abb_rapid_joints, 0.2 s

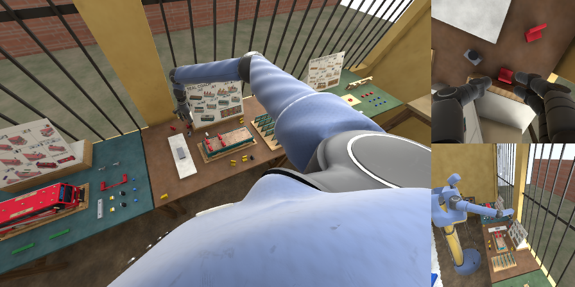R joints 76 26 -98 68 -71 -7 118, 891 -185 83, 1 0 -100, 97 25 1, 43, tips 0 -34 177, 15 32 178, -15 32 178. Torso joints 909. Base. Head -27 57. Camera 123 -37 912, 48 -25 -84, -46 -89 0
MoveAbsJ [75.9,25.9,-98.3,68.2,-71.3,-7.0,117.7], vmax, fine, tool0;
g_MoveTo 43.0;
Set_thumb [0.0,-33.6,176.8];
Set_index [15.2,31.9,178.4];
Set_middle [-15.2,31.9,178.3];
Set_torso [909.5];
Set_base [0.0,0.0,0.0];
Set_head [-27.4,56.5];

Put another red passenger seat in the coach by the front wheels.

MoveAbsJ [75.4,25.5,-98.2,67.5,-70.7,-8.2,119.2], vmax, fine, tool0;
Set_thumb [0.0,-32.9,176.7];
Set_index [15.2,32.0,178.3];
Set_middle [-15.2,32.0,178.2];
Set_base [0.1,0.0,0.0];
